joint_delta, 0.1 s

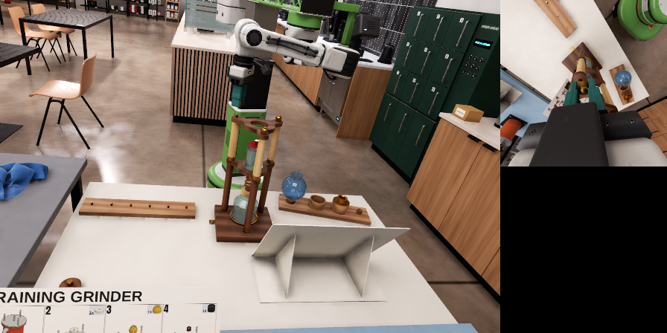R joints 2 95 81 98 -96 -98 34, 606 -368 473, 0 -1 -100, -70 71 0, 20. Torso joints 531. Base. Camera 1622 -808 818, -79 41 -47, 39 91 15

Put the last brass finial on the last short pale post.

R499497503494504502507480 B500500500
